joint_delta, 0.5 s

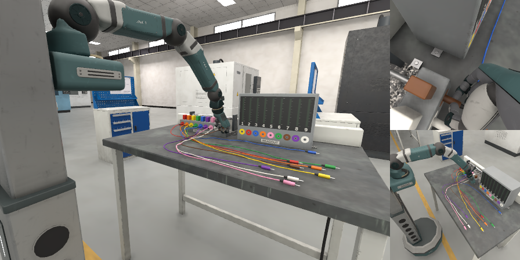R joints 10 77 61 22 95, 751 -93 42, 42 53 -73, -1 -81 -59, 0, tips 16 36 106, 18 56 109, 7 45 63. Torso joints 820. Base. Camera -201 -573 260, 81 56 -20, 57 -82 0

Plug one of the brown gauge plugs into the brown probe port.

R501510477507497500t502513492i503487491m500500500 B500500501
